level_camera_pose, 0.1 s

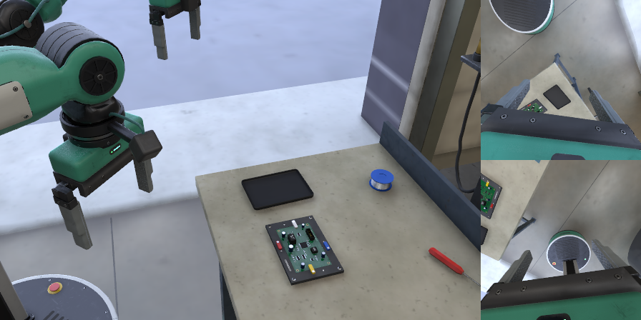R -169 408 430, 0 100 0, -49 0 -87, 110. L -134 377 909, 0 100 0, 49 0 87, 110. Camera 1532, -1 61 79, 100 1 0
R458602357500600500451500413110 L466594477500600500549500587110

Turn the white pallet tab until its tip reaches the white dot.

R458602358 L466594477500600500549500587070
